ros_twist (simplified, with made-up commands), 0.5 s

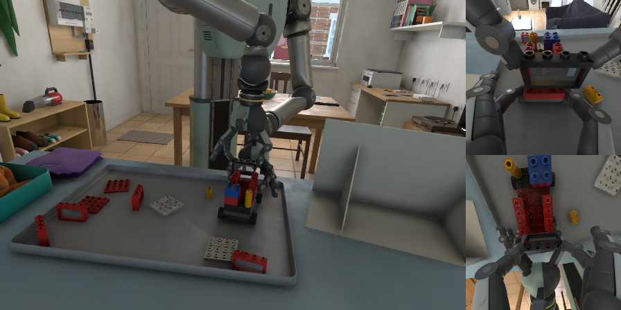R 442 -228 124, -2 -1 -100, -72 -69 2, 56, tips 0 -38 144, 23 81 143, 0 36 146, -23 78 145. L 453 -221 48, 63 -65 -43, -74 -67 -7, 58, tips 0 40 145, 23 -77 145, 0 -36 146, -23 -78 145. Base. Camera 984 -638 410, -76 52 -38, 54 84 6

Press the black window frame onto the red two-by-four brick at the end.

right_twist: {linear: {x: 0.008, y: 0.007, z: -0.018}, angular: {x: 0.00, y: 0.00, z: 0.00}}
right_gripper: {position: 0.042}
right_thumb: {thumb_x: 0.000, thumb_y: 0.000, thumb_z: 0.000}
right_index: {index_x: 0.000, index_y: -0.002, index_z: 0.001}
right_middle: {middle_x: 0.000, middle_y: 0.000, middle_z: 0.000}
right_ring: {ring_x: 0.000, ring_y: 0.000, ring_z: 0.000}
left_twist: {linear: {x: -0.001, y: -0.001, z: 0.000}, angular: {x: 0.00, y: 0.00, z: 0.00}}
left_gripper: {position: 0.043}
left_thumb: {thumb_x: 0.000, thumb_y: 0.000, thumb_z: 0.000}
left_index: {index_x: 0.000, index_y: 0.000, index_z: 0.000}
left_middle: {middle_x: 0.000, middle_y: 0.000, middle_z: 0.000}
left_ring: {ring_x: 0.000, ring_y: 0.000, ring_z: 0.000}
cmd_vel: {linear: {x: 0.000, y: 0.000}, angular: {z: 0.000}}
